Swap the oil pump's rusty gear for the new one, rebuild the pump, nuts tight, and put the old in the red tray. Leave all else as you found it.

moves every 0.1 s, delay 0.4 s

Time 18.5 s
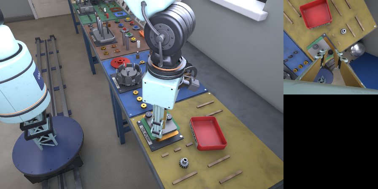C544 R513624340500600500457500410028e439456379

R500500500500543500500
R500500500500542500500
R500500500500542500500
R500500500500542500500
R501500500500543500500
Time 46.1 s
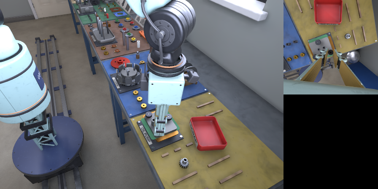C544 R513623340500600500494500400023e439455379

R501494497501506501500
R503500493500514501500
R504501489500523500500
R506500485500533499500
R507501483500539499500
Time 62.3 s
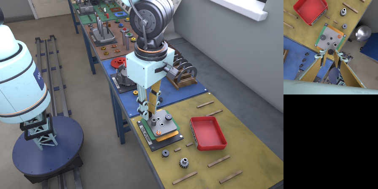C544 R505625358500600500424500434029e436449389

R500500501500543500500
R500500500500543500500
R500500500500542500500
R500500500500536500492
R500500500500508500500
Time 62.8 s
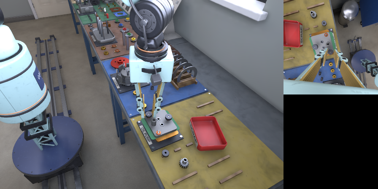C544 R505624358500600500400500505029e436449389

R500500499500478500500
R499500500501460500500
R499500500500456500494
R499500500500456500500
R500500500499456500500
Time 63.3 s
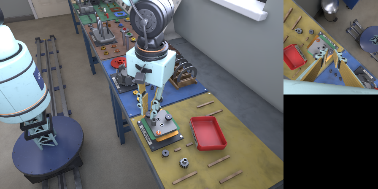C544 R505624358500600500413500549024e436449389

R500500500500457501500
R500500500500457501500
R500500500500457500500
R499500500500457500500
R500500500500457500500
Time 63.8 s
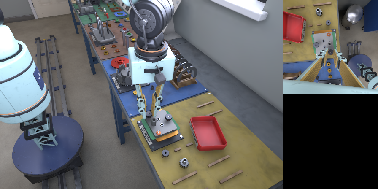C544 R505624358500600500403500475024e436449389

R500500500500458500500
R500500500500458500500
R500500500500458500500
R500500500500476500510
R499500500500508500504
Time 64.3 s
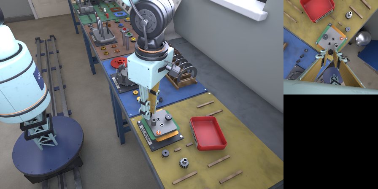C544 R505624358500600500448500415024e436449389

R499500501500533500500
R500500501500542500500
R500500501500543500500
R500500500500543500500
R500500500500543500500
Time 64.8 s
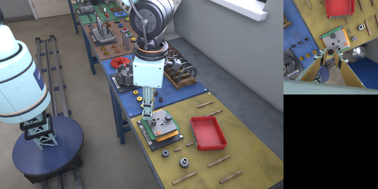C544 R505624358500600500476500403034e436449389

R500500500500543500500
R500500500500542500500
R500500500500542500500
R500500500500542500500
R500500500500543500500
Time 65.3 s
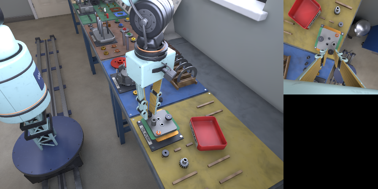C544 R505624358500600500415500447028e436449389

R500500500500543500500
R500500500500542500500
R500500500500536500492
R500500500500508500500
R500500499500478500500
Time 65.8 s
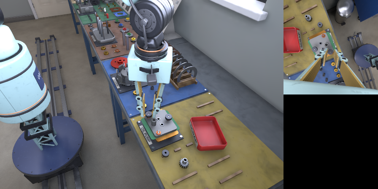C544 R505624358500600500402500521028e436449389

R499500499500460500500
R499500499500456500500
R499500500500455500494
R499500500500456500500
R500500500500456500500
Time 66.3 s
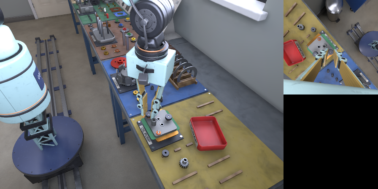C544 R505624358500600500407500536024e436449389

R500500499500457500500
R500500499500457500500
R500500499499457500500
R500500500499457500500
R500500500499458500500
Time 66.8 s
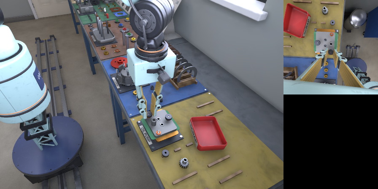C544 R505624358500600500408500460024e436449389

R500500500500458500500
R500500500500458500500
R500500500500476500510
R500500500500508500504
R500500501500533500500
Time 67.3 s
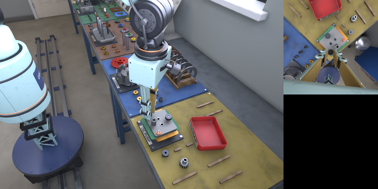C544 R505624358500600500461500408024e436449389

R500500501500542500500
R500500501500543500500
R499500500500543500500
R500500500500543500500
R500500500500543500500
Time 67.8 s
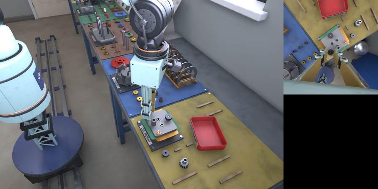C544 R505624358500600500462500408028e436449389

R500500500500542500500
R500500500500542500500
R500500500500542500500
R500500500501543500500
R500500500501543500500
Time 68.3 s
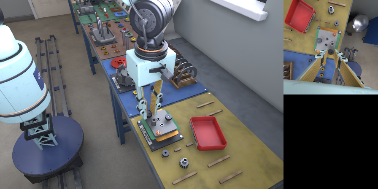C544 R505624358500600500408500461028e436448389

R500500500500542500500
R500500500500539500500
R500500500500525500500
R500500500500510500500
hold
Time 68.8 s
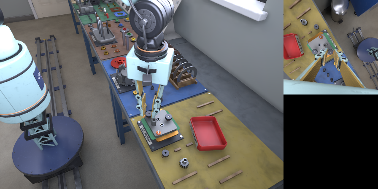C544 R505624358500600500406500535028e436449389

R500500500
R500500499500497500492
R500500499500483500500
R500500499500467500500
R500500500500458500500
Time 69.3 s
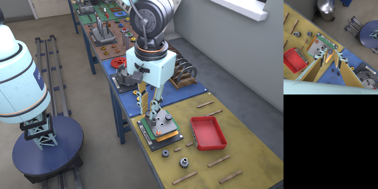C544 R505624358500600500421500562028e436449389

R500500500500457500500
R500500500500457500494
R499500500500458500500
R499500500500458500500
R499500500500457500500
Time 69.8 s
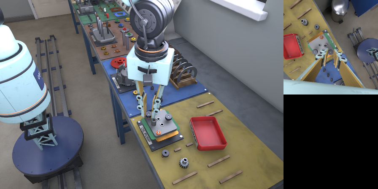C544 R505624358500600500402500520024e436449389

R499500500500457500500
R499500500500458500500
R499500500499458500500
R499500500499457500500
R499500500500457501500
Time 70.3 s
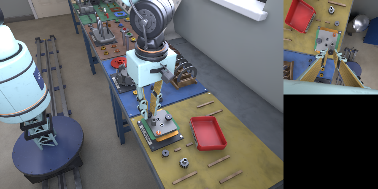C544 R505624358500600500416500446024e436449389

R500500500500458501500
R500500500500476500510
R500500500499508499505
R499500501500533500500
R500500501500543500500
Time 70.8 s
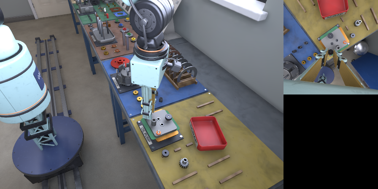C544 R505624358500600500476500403023e436449389

R500500500500544500500
R500500500500543500500
R500500500500542500500
R500500500500542500500
R500500500500543500500
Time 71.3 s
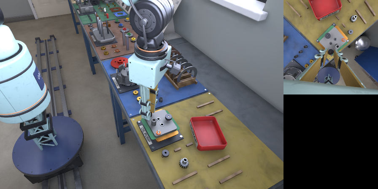C544 R505624358500600500448500415029e436449389

R500500500500543500500
R500500500500542500500
R500500500500542500500
R500500500500542500500
R500500500500542500500
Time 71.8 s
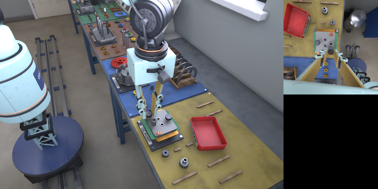C544 R505624358500600500403500475029e436449389

R500500500500537500492
R500500500500509500500
R500500500500478500500
R499500500500460500500
R499500500500456500495
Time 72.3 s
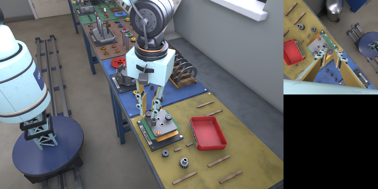C544 R505624358500600500412500548029e436449389

R500500500500455500500
R500500500500456501500
R500500500500457501500
R499500500500457500500
R499500500500457500500
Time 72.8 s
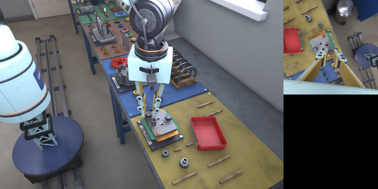C544 R505624358500600500400500506023e436449389

R499500500500458500500
R500500500500458501500
R499500500500458500500
R499500500500457500500
R499500500500457500500
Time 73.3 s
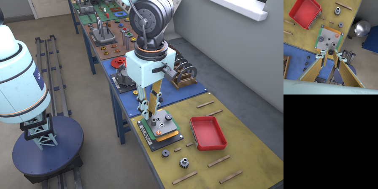C544 R505624358500600500425500434023e436449389

R499500500500476501510
R499500501500508501505
R500500501499533500500
R500500501499543500500
R500500500500544500500
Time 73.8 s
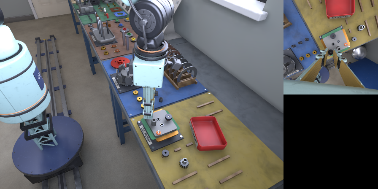C544 R505624358500600500490500401023e436449389

R500500500500543500500
R500500500500542500500
R500500500500542500500
R500500500500542500500
R500500500500543500500
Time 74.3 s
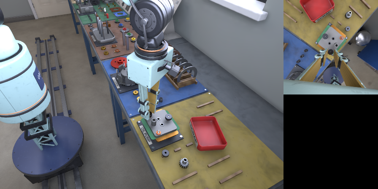C544 R505624358500600500435500424029e436448389

R500500500500543500500
R500500500500542500500
R500500500500542500500
R500500500500542500500
R500500500500537500492
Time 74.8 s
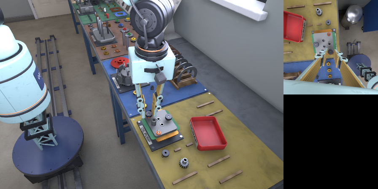C544 R505624358500600500400500490029e436449389

R500500500500509500500
R501500499500477500500
R501500499500460500500
R499500500500457500494
R499500500500457500500
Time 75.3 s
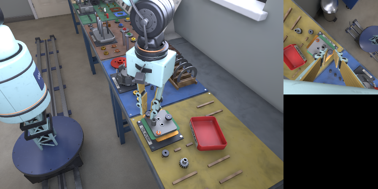C544 R505624358500600500417500556029e436449389

R499500500500457500500
R499500500500457500500
R499500500500457500500
R499500500500458500500
R499500500500458500500
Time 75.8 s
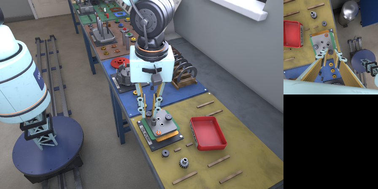C544 R505624358500600500401500490024e436449389

R499500500500457500500
R499500500500457500500
R499500500500457501500
R499500500500458501500
R499500500500476500510
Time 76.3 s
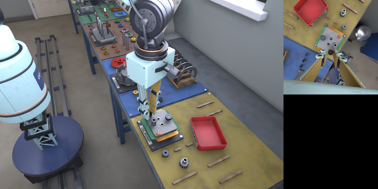C544 R505624358500600500435500424024e436448389

R499500501500508500504
R499500501500533500500
R500500501500542500500
R500499500500543500500
R500500500500543500500
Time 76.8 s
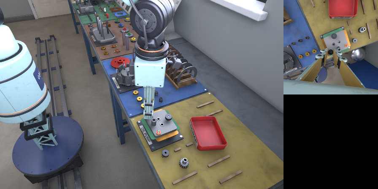C544 R505624358500600500489500401029e436449389

R500500500500543500500
R500500500500543500500
R500500500500542500500
R500500500500542500500
R500500500500543500500
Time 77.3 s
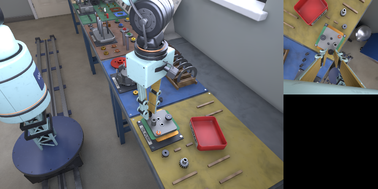C544 R505624358500600500425500434028e436448389

R500500500500543500500
R500500500500542500500
R500500500500542500500
R500500500500539500500
R500500500500526500500
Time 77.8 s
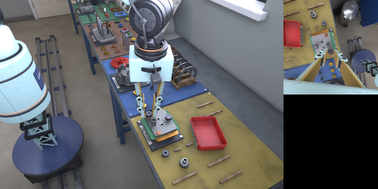C544 R505624358500600500400500505028e436448389

hold
hold
hold
R500500500500483500492
R500500499500466500500
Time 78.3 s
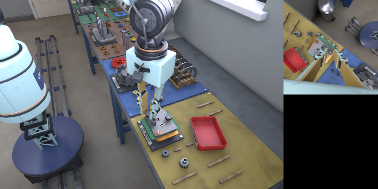C544 R505624358500600500421500562028e436448389

R501501499500457500500
R501501499500457500500
R500501500500457500500
R499501500500458500500
R499501500500458500495
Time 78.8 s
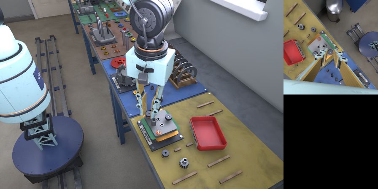C544 R505624358500600500406501535024e436448389

R499501500500458501500
R499501500500457501500
R499501501500457500500
R499501500500458500500
R499500500500458500500
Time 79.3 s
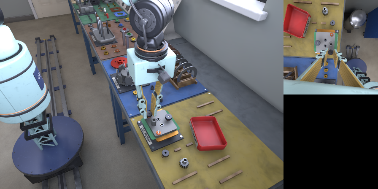C544 R505624358501600500408500460023e436448389

R499500500500457501500
R499500500500457500500
R499500500500476501510
R499500501500509501505
R499501501499533500500
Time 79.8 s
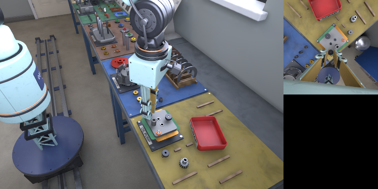C544 R505624358500600500461500408023e436448389

R499500501499542500500
R500500500500543500500
R500500500500543500500
R500500500500543500500
R500500500500543500500
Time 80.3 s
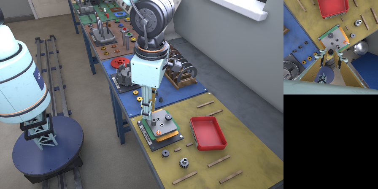C544 R505624358500600500462500407029e436449389

R500500500500543500500
R500500500500542500500
R500500500500542500500
R500500500500542500500
R500500500500543500500
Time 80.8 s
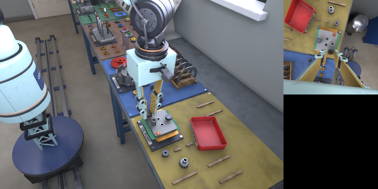C544 R505624358500600500408500460029e436449389

R500500500500543500500
R500500500500537500492
R500500500500508500500
R501500499500477500500
R501500499500460500500
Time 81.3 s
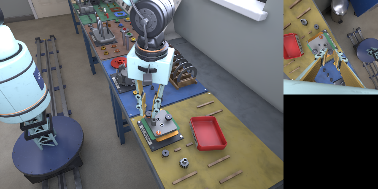C544 R505624358500600500406500535029e436449389

R499500500500457500494
R499500500500457500500
R499500500500457500500
R499500500500457500500
R499500500500458500500
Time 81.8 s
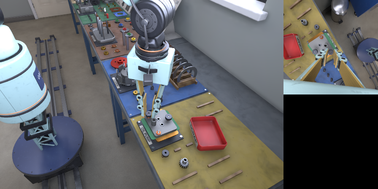C544 R505624358500600500402500520024e436449389

R500500500500458500500
R500500500500457500500
R499500500500457500500
R499500500500458500500
R499500500500458500500
